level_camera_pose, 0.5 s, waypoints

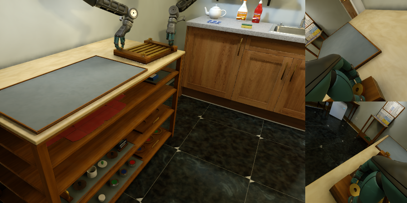R 157 412 1581, 0 100 2, -22 1 -98, 25, tips 14 26 124, 24 67 126, 6 66 126, -10 43 56. L -194 411 1416, 0 100 -1, 50 1 87, 26, tips 15 -24 125, 24 -65 125, 6 -65 126, -10 -43 56. Base. Camera 1295, 2 50 87, 100 -5 0
R539603645500600502478501402025t500500500i500500500m500500500r500500500 L451603604500600499550501587026t500500500i500500500m500500500r500500500 B500500500

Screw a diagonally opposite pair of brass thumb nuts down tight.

R540603645499600501566501425039t501494500i500507500m500508499r500498509 L452603604500600499459501591038t500504500i500492500m500491499r500502508
